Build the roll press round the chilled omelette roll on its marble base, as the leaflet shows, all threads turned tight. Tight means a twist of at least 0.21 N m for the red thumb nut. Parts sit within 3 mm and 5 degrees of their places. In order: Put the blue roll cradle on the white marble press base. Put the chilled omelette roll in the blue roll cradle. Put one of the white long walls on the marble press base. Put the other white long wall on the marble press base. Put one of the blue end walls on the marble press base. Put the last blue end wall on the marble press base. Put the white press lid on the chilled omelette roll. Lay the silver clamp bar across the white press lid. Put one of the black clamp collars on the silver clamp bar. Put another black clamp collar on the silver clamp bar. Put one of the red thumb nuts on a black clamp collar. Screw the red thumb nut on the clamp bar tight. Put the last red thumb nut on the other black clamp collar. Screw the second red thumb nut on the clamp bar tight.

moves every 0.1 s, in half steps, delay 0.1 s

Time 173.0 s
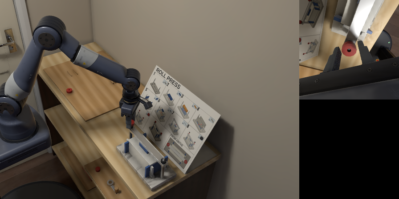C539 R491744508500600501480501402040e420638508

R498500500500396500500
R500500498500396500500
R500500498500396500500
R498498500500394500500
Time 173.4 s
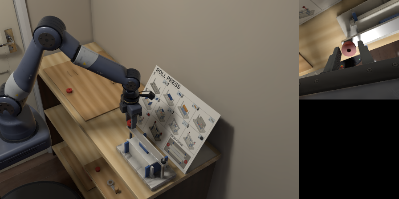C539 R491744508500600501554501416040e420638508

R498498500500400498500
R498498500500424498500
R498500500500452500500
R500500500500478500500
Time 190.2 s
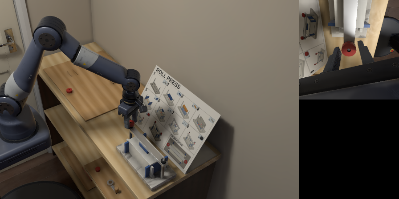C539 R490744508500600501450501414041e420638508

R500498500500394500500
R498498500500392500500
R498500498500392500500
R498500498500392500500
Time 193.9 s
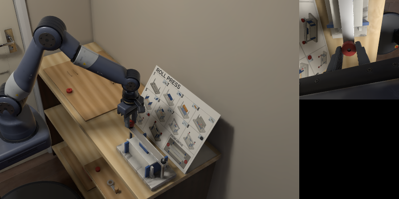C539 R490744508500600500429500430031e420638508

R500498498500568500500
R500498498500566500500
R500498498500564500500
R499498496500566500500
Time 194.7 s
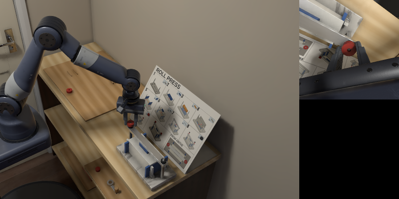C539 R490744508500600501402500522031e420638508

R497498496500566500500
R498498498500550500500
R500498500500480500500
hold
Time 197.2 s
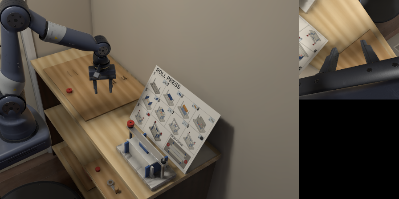C539 R457728544500600500402500478053e390626516

R434536568500466502500
R436536568502466502500
R436536568502466500500
R434536568502466500500
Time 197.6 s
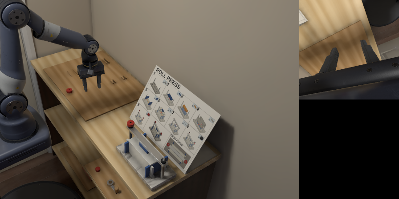C539 R443736559500600500411500454053e387625520

R433536570500466502500
R435536570500466502500
R437538570502466502500
R435538570502464502500
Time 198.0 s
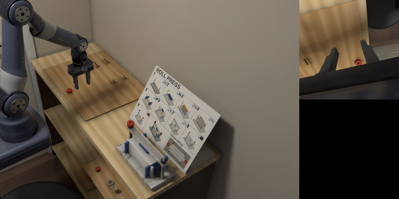C539 R428744574500600500426500432053e387627527

R437536570502466500500
R435536572502466500500
R434536568500466502500
R436536566500466502500
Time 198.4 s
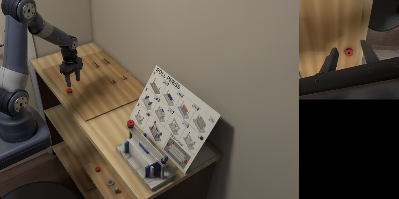C539 R414752589500600500446500416053e387630538

R451536555502474500500
R468538536502484500500
R485532517502492502500
R495516505500496502500
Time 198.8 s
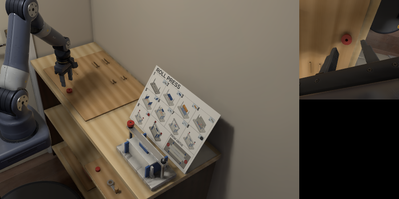C539 R404761600500600500461500408053e385634550

R500504500
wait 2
R502498498
hold
R503498495
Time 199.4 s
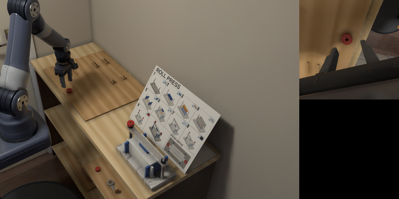C539 R404762600500600500462500407053e386636552

hold
hold
hold
R502514502
R505530503502502500500
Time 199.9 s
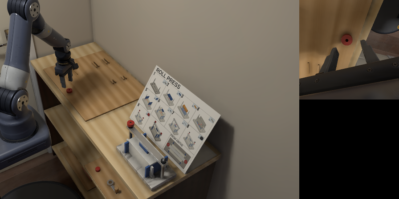C539 R404762600500600500462500407053e386635552

R507538503
R504538501
R502534500
R500532498
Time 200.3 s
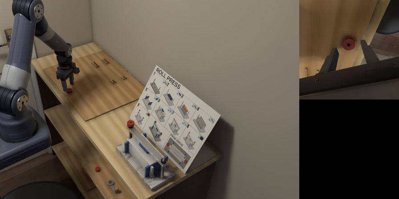C539 R405769601500600500462500408053e388639557

R500524498
R500514498
R500506498
hold
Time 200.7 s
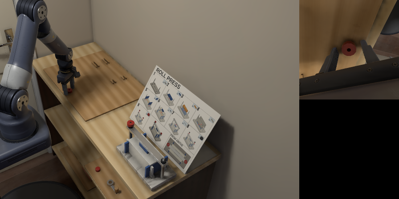C539 R405775601500600501462500408053e390642561

hold
R502498498500500500460
R502498498500500500460
R500500498500500500460
R500500498500500500460
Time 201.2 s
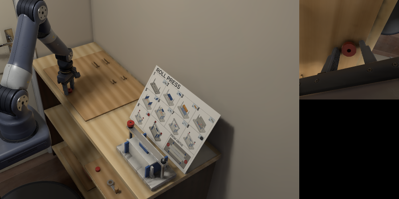C539 R405775601500600500462500408042e390643562

R500498498500500500467
hold
hold
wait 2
R508484486500496500500
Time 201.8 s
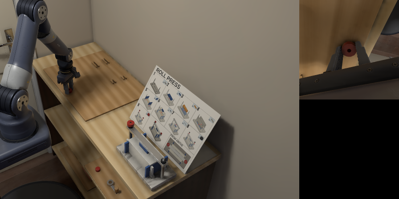C539 R405775601500600500462500408031e390643562

R517468471500490500500
R531464446500480500500
R543468428500472500500
R549468417500468500500
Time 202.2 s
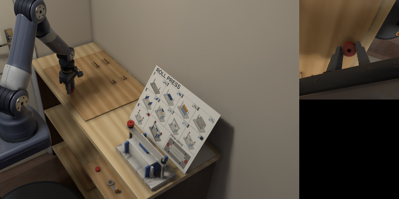C539 R410769593500600501472501404031e391638555

R552468412500468500500
R553468408498466498500
R553468408498466498500
R553466408498466498500
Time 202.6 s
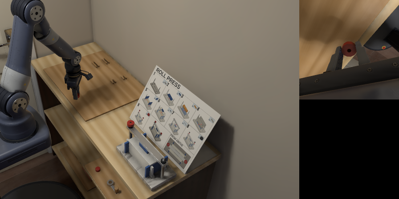C539 R421762574500600501497501400031e393632541

R555466407498466500500
R556466409498464500500
R554468410498466498500
R552468410498466498500
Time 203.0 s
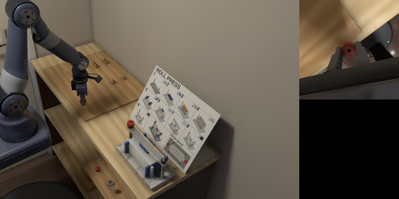C539 R433755554499600501523501403031e393628527

R552468412498466498500
R556468411498466498500
R558470413498466500500
R563472414498466500500
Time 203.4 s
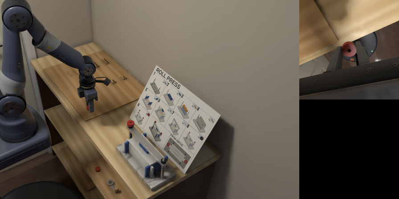C539 R445748535500600501547501412031e392626517

R565476416498466498500
R569478417498464498500
R574480421498464500500
R578482424498466500500
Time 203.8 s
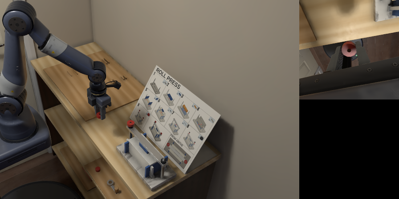C539 R459743517500600501568500427031e396627512

R579486428500466500500
R583488427500466498500
R585490429500466498500
R582490431498466498500
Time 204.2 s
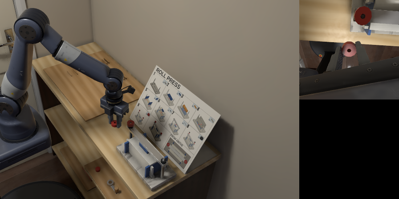C539 R476740501500600501585501447031e406631507

R581488429498466498500
R583488429500466500500
R582490431500466500500
R582490431500466498500
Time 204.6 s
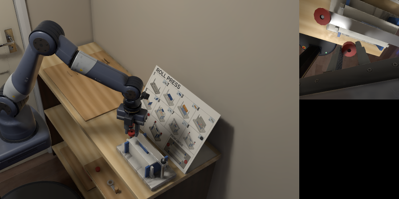C539 R495738486500600501596501470031e419638500

R580488432500466498500
R580488432498466498500
R579490430498466498500
R576492434500470498500
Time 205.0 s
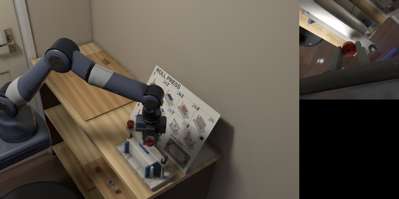C539 R512736471500600501600500496031e432650493

R566496444500474498500
R541512467500484498500
R516526487500492500500
R504520497
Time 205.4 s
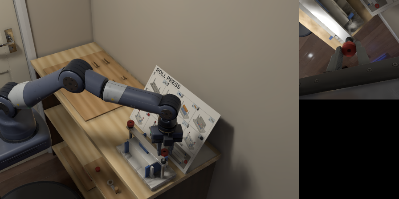C539 R524737461500600501599500512031e443666486

R498506500500500498500
hold
hold
hold
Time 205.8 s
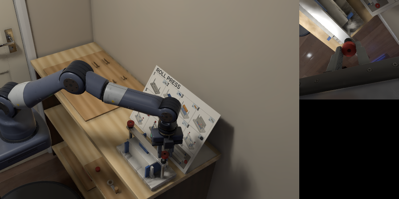C539 R524739461501600501599499513031e444667485

hold
hold
R494498503
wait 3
R498500500
R498504500
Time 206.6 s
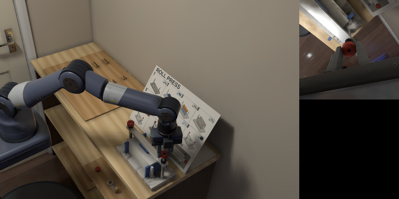C539 R524739461501600501599499513031e444667486

R498508500
R498508500
R498506500
R498504500
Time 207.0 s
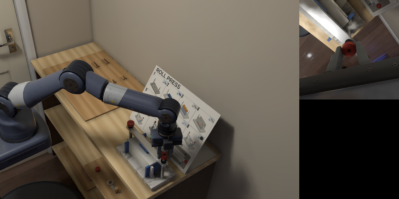C539 R524741461501600501599499513031e444667486

R496504501
R496506501
R498508500
R498510500
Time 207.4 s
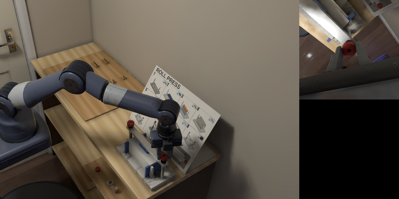C539 R524742461501600501599499513031e444667485

R498508500
R498498500
hold
R498498502
hold
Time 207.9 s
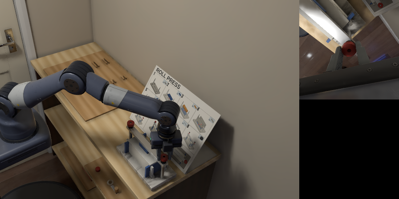C539 R524743461500600501599499513031e444668485

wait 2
R498498502500532500500
R498498502500566500500
R498498502500586500500
R498498502500598500500
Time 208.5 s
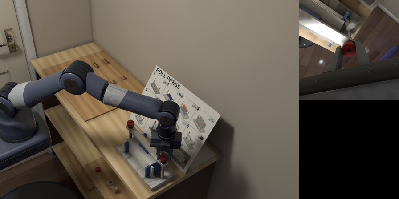C539 R524743461500600501598500481031e444668485

R498498502500602500500
R498498502500604500500
R498498502500604500500
R498498502500606502500
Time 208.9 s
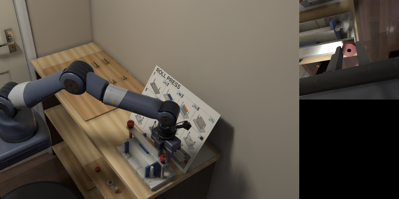C539 R524743461501600500558500418031e444668486

R498498502502606500500
R498498502502606500500
R498498502502606500500
R498498502500606500500
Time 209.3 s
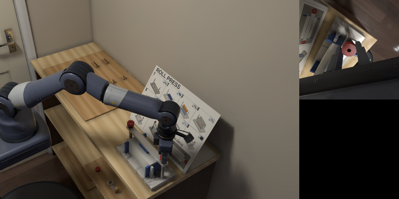C539 R524743461500600500482500402031e444668486

R498498502502604500500
R498498502502604500500
R498498502500606500500
R498498502500604500500
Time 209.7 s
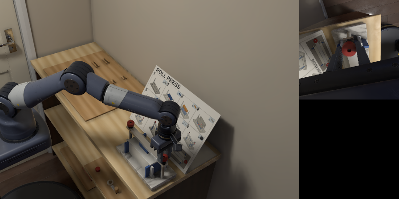C539 R524743460500600500418500443031e444668485

R498498502502604500500
R498498502502602500500
R498496502500604500500
R499496504500604500500
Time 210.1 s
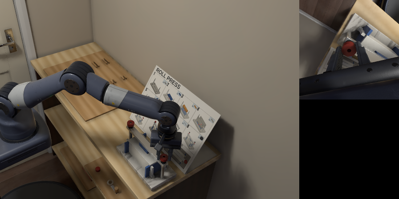C539 R524743460500600501402500519031e444668485

R499496504500604500500
R498496502500606500500
R498496502500604500500
R498496502500602500500
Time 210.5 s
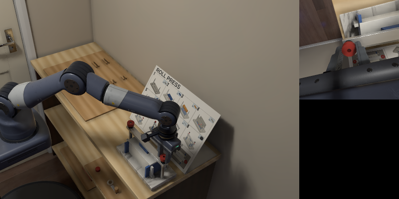C539 R524744461500600501444499583031e444668485

R498496502500592500500
R498496502500576500500
R498496502500544500500
R498496502500514500500
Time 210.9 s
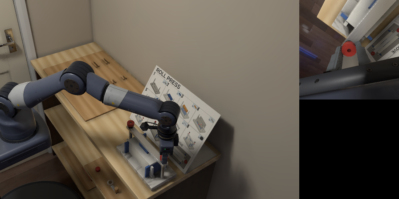C539 R524744461500600501503499600031e444668485

hold
hold
R498496502500484500510
R498496502500464500509
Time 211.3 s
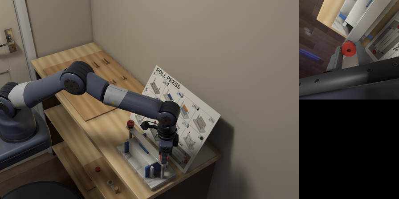C539 R524744461500600501505499600031e444668485

R498496502500434500500
R498498500500406500500
R498498500500394500500
R498498500500394500500
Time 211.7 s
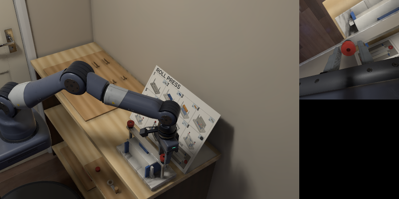C539 R524743461500600500451500587040e444668486

R496498501500394500500
R496498501502394500500
R498498500502394500500
R498500500500394500500
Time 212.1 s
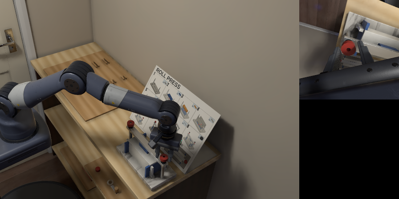C539 R524743461500600501403500526040e444668486

R498498500500394498500
R498498500500394498500
R498498500500392500500
R498498500500392500500
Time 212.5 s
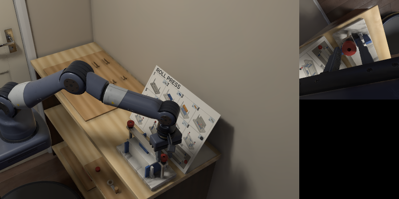C539 R524743461500600501414501449040e444668486

R498498500500392500500
R498498500500392500500
R498500502500394500500
R498498500500394500500
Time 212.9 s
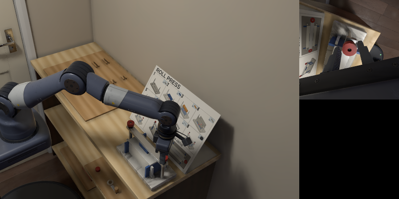C539 R524743461500600501479501402040e444668485

R498498500500396498500
R498498500500394498500
R496498501500394500500
R498498500500392500500
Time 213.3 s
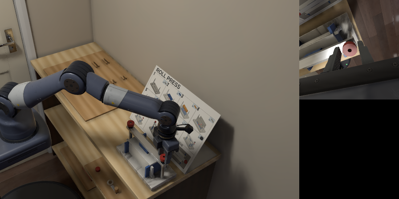C539 R524743461500600501555501416040e444668485

R498498500500392500500
R498498500500398500500
R498498500500422498500
R498498500500452498500
